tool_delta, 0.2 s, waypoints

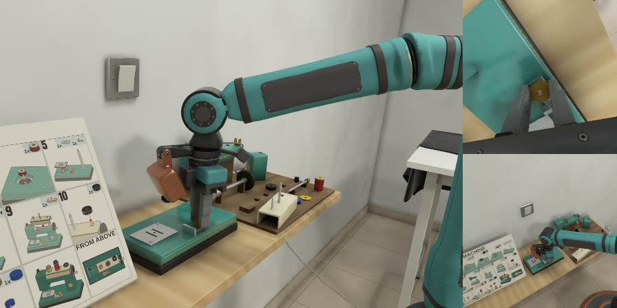R -39 343 731, 0 100 0, 56 0 -83, 24. Base. Camera 405, 2 27 96, 100 -7 0

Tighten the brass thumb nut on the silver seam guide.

R500500500500500542492 B500500500
